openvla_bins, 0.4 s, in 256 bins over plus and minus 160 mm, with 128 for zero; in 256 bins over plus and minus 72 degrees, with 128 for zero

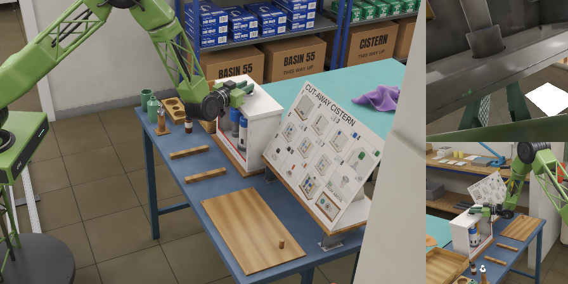R 132 -205 1815, 69 -38 61, -72 -39 57, 22. Base. Camera 1908, 0 -83 -56

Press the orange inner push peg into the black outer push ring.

122 108 112 128 128 128 83 128 128 128
